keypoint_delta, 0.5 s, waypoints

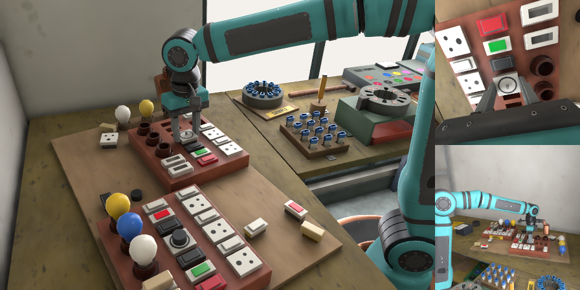R -69 491 776, 0 100 0, -84 0 -55, 47. Base. Camera 568, 2 56 83, 100 -3 0

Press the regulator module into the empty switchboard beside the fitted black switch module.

R499515500491500493510501505 B500500500
